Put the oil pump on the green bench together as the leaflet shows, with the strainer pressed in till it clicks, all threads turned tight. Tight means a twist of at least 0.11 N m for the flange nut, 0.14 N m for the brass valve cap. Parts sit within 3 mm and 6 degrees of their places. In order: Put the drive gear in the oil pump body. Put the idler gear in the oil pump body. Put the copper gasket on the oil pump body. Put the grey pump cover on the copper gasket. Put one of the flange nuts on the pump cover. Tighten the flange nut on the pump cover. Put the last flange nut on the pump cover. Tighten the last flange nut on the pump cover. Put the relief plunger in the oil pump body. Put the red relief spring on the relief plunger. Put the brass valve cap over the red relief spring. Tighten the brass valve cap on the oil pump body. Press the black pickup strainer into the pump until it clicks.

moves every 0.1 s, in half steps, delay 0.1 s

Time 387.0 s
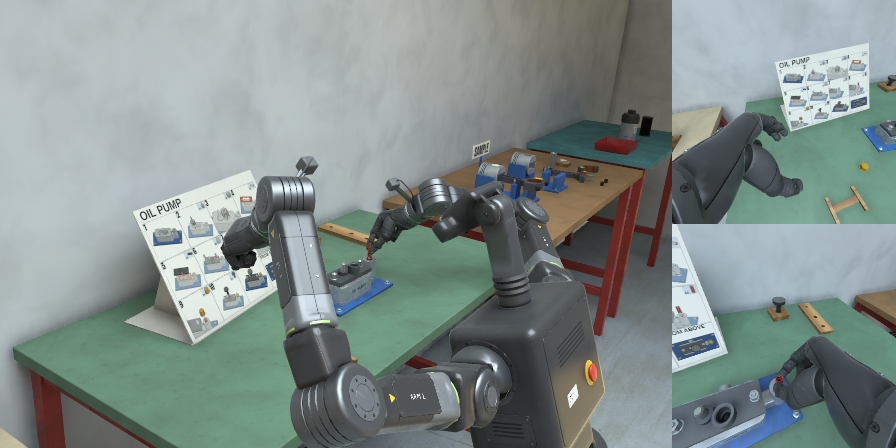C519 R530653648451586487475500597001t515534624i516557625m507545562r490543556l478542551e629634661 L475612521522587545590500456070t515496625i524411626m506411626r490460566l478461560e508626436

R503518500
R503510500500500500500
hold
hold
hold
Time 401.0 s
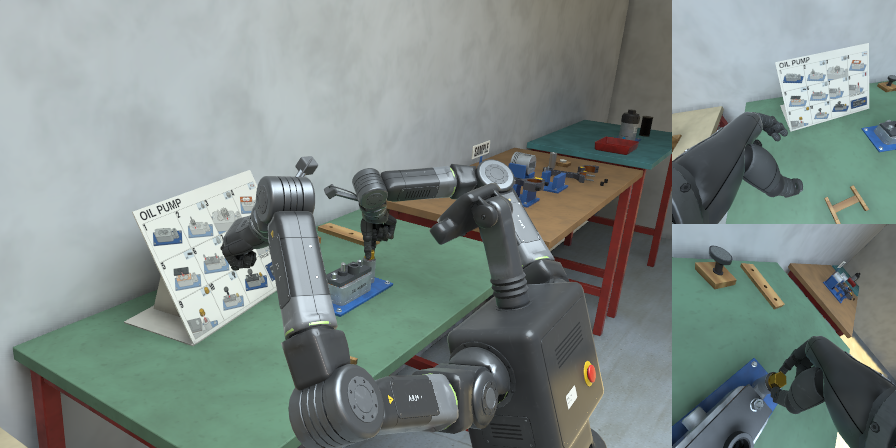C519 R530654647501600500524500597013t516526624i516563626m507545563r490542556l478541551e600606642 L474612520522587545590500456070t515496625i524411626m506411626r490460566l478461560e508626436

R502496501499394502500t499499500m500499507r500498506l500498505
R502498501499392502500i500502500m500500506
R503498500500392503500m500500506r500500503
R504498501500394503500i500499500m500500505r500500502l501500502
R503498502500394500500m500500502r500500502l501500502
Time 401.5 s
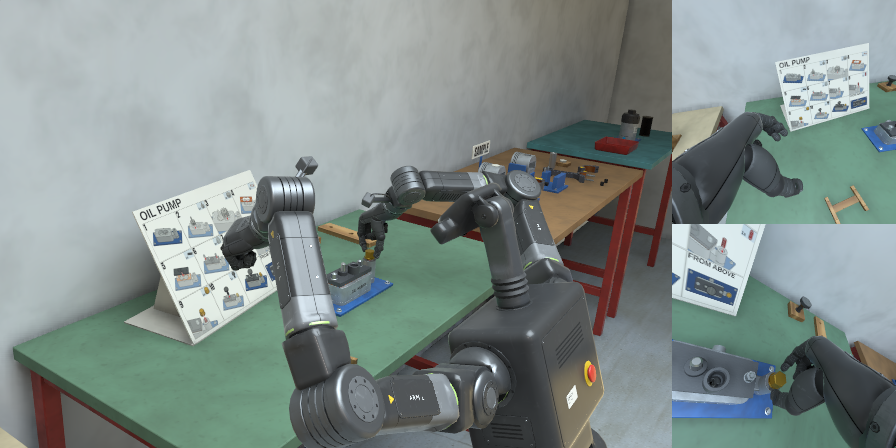C519 R530654647501600500435500576018t515523624i515571626m507544571r490540562l478539556e621616654 L475612520522587545590500456070t515496625i524411626m506411626r490460566l478461560e508626436

R502500501500394500500m499500502r500500502
R500500500497392500500r500500502l500500502
R502498501497394500500r500500502e492540514
R502498501497392500500l500500502
R500500500499394502500
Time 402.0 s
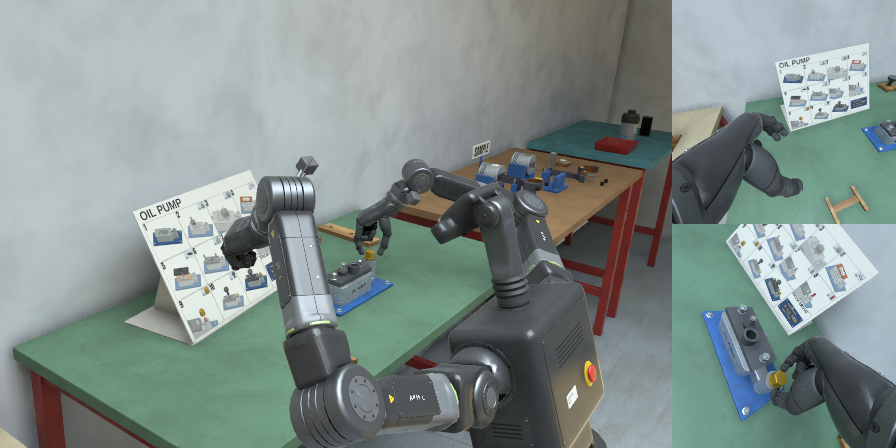C519 R530654647501600501400501491018t515523624i515570625m506543574r490540565l479539559e627630660 L475612521522587545590500456070t515496625i524411626m506411626r490460566l478461560e508626436

R500502500499394502500e433518501
R501502498500394500500
R501502498500398500500
R501502498500434500500
R501500498500474500500
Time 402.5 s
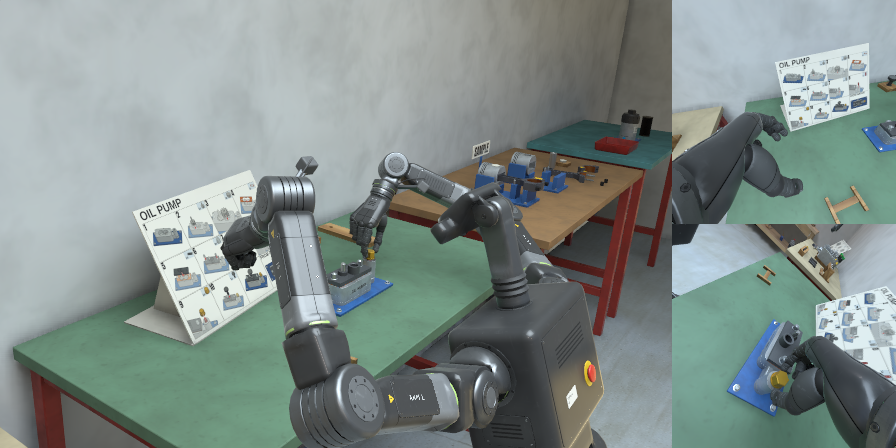C519 R530655647500600500449500414018t515524624i515570625m506543574r490540566l479539560e610635660 L475612521522587545590500456070t515496625i524411626m506411626r490460566l478461560e508626436

hold
hold
R502500501501502498500t500503500i500498500
R502500501500504497500t500505500i500496500
hold
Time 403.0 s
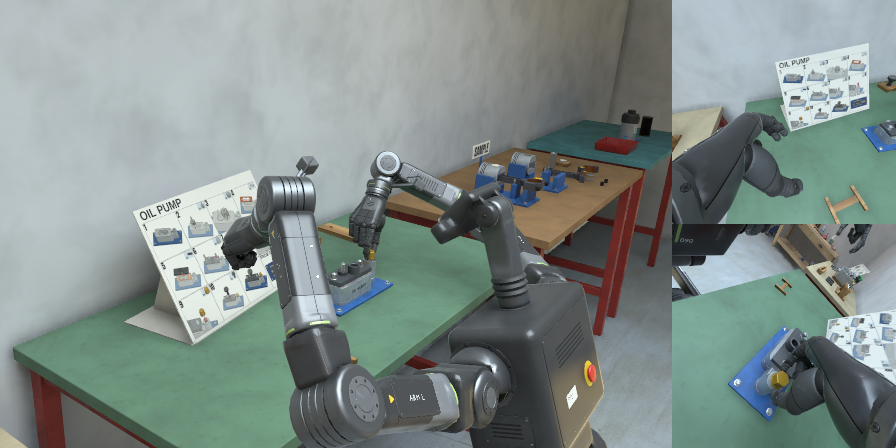C519 R530655647500600500459500409017t515524624i515570625m506543574r490540566l479539560e606635659 L475612520522587545590500456070t515496625i524411626m506411626r490460566l478461560e508626436

R503498500500504500500t500504500i500496500
Rt500504500i500496500
R503498500500506500500t500504500i500496500
R503498500500510500500t500504500i499500500e509496501
R503498500500518500500t500502499i500497499e520496502
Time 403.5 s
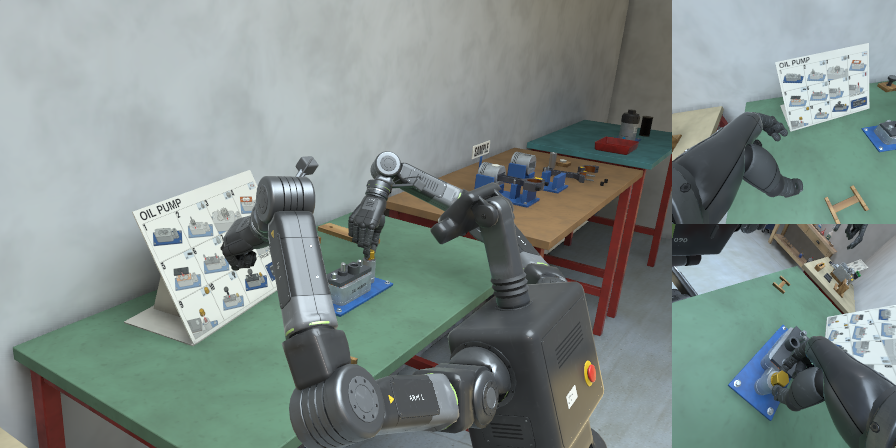C519 R529655647501600500455500410009t515530624i516565626m506543574r490540566l479539560e607635659 L475612520522587545590500456070t515496625i524411626m506411626r490460566l478461560e508626436

R503498500500550500500t501507498i501491498m500500498r500500499l500500498
R504498501500584500500t501513496i502485496m501500497r500500497l501500497
R506498502502604501500t502515495i502485495e583490505
R504498501500608503500t503515496i502484495m500500497r500500497l501501497
R503498502500608503500m500500497r500500497e556472493
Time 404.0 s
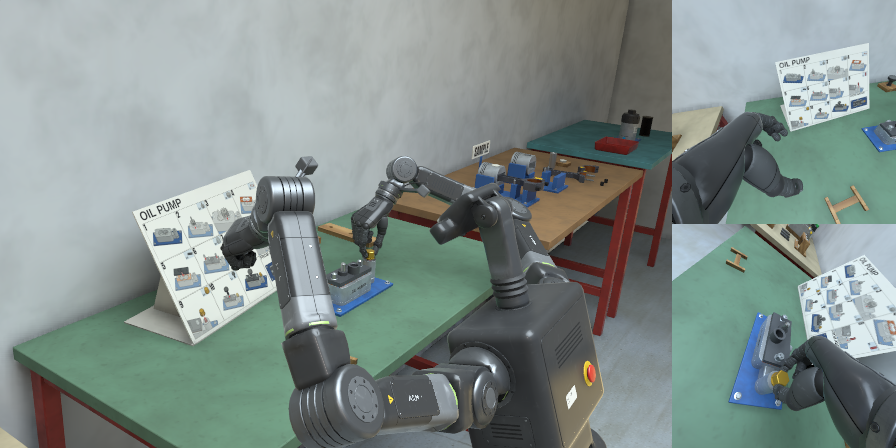C519 R530655647501600500416501446006t514532624i515564625m507543572r490540563l479539557e620633661 L475612520522587545590500456070t515496625i524411626m506411626r490460566l478461560e508626436

R503498502499608502500m500500497l500500498
R502498501500608500500m500500497r500500497l500500498
R502498501500608500500e488452482
R504498501502608501500t501514495m500500497r500501497l500501498
R504498501502608501500e452442471
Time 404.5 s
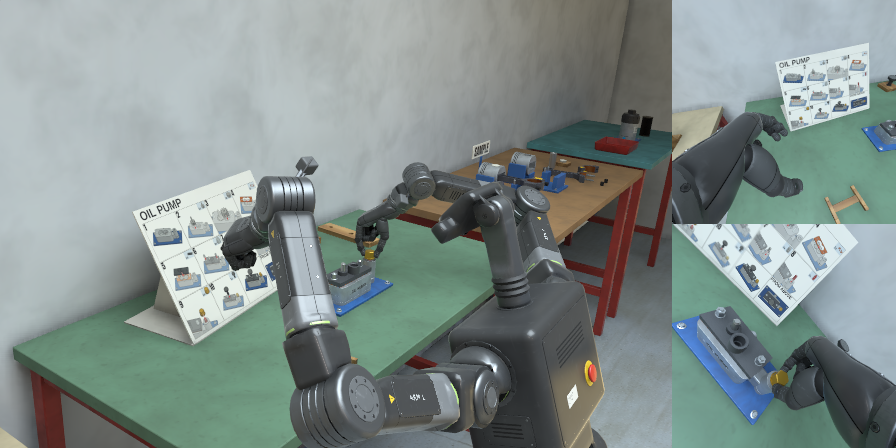C519 R530655647501600499407501538006t516532624i515564625m507543568r490540559l479540554e627624658 L475612520522587545590500456070t515496625i524411626m506411626r490460566l478461560e508626436

R503498502500606500500t500514495m500500497r500501498l500501498
R503498502500608500500e420446460
R503498502500608500500
R504498501500608500500m500501499r499501499l500501499e412464455
R504498501500606500500
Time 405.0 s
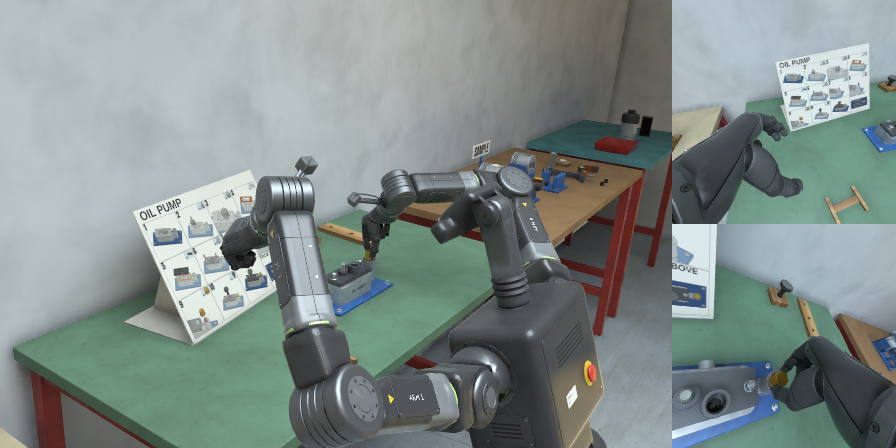C519 R530655647499600499479500598007t516531624i515562625m507543564r490541557l478541552e611611649 L475612520522587545590500456070t515496625i524411626m506411626r490460566l478461560e508626436

R503498500501600498500e421472446
R503498500501564498500t500516495i502487496m500501499r500502499
hold
hold
hold
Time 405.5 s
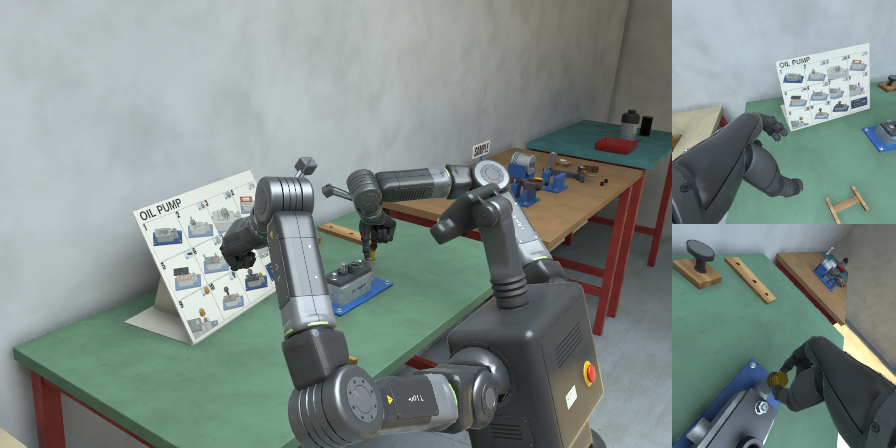C519 R530655647500600501544500590008t515530624i515562625m507545563r490543556l478542551e596606640 L474612520522587545590500456070t515496625i524411626m506411626r490460566l478461560e508626436

R504498501t501512497i502490497
R504498501499496502500t500504499i500497499e502494497
R504496501499490502500t500499500i500501500
R504494501500476500500t500499500
R503494502498444499500t500498500i500502500
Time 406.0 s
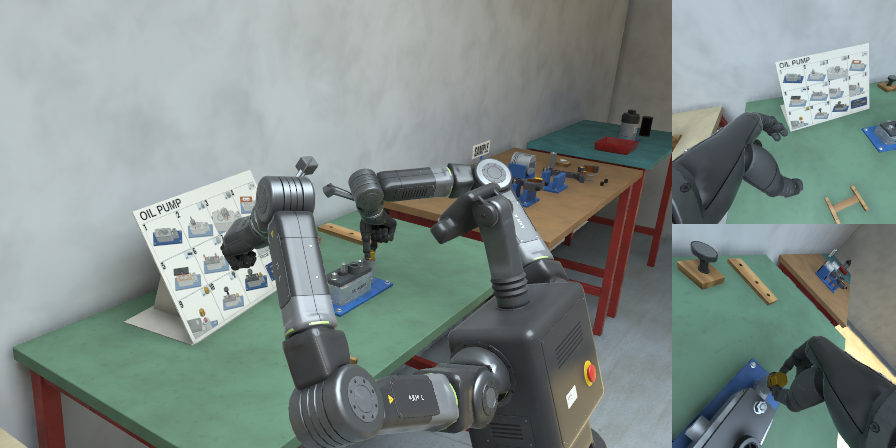C519 R530655647500600500540500592011t515528624i515563625m507545563r490543556l478542551e597605640 L475612520522587545590500456070t515496625i524411626m506411626r490460566l478461560e508626436

R502494501498410499500t500498500i500503500
R503494502499394502500t500496500i500505500m500500502r500499501l500499501e584522545
R503496500499390502500t500496500i500505500m500499506r500499502e582542551
R503496500499388502500r500498506l501498505
R502500501499388502500t500499500m500500506r500499504l501499503
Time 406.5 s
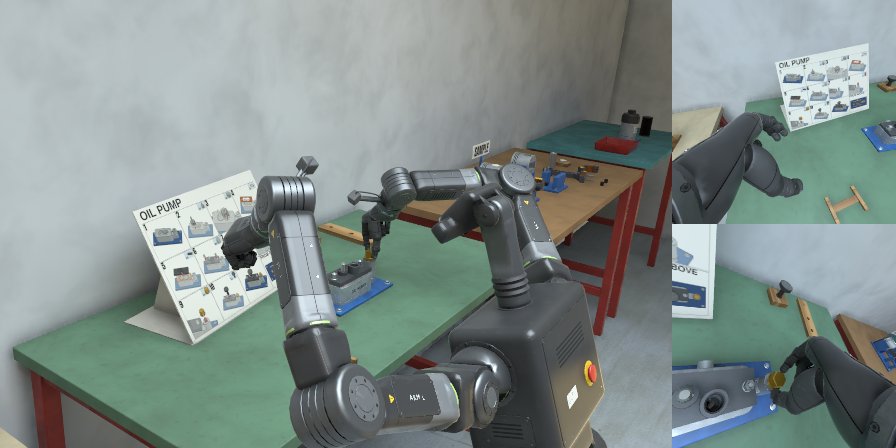C519 R530654647501600499459501591018t515524625i515569625m507544566r490542557l478541552e613609649 L475612520522587545590500456070t515496625i524411626m506411626r490460566l478461560e508626436

R502498501500390503500m499500506r500499507l501499506
R501498498500390503500t500501500r500499505
R501498498499392502500m500499503l500499504
R500498500499394502500e507546517
R502498501499394502500m500500501r500500501
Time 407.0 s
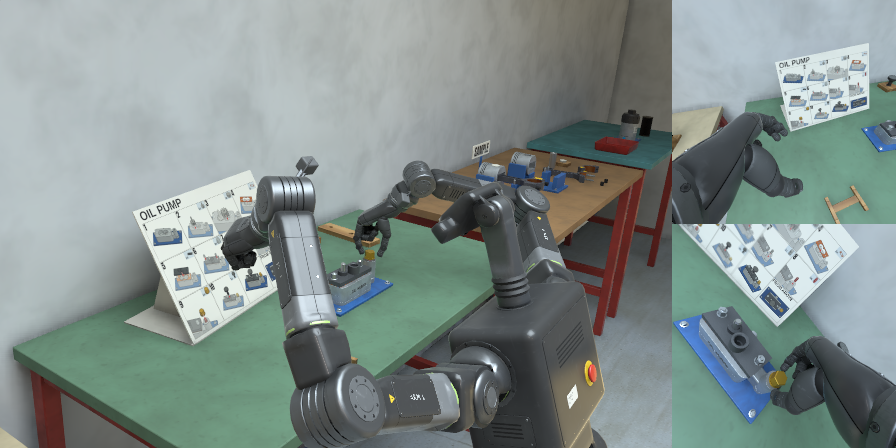C519 R530654647501600500401501517018t515524625i516570625m506543573r490540565l479539559e627626659 L475612520522587545590500456070t515496625i524411626m506411626r490460566l478461560e508626436

R500498500499394502500
R501500498497392500500e445522505
R501500498498392499500
R501500498500390500500
R501506498500392500500
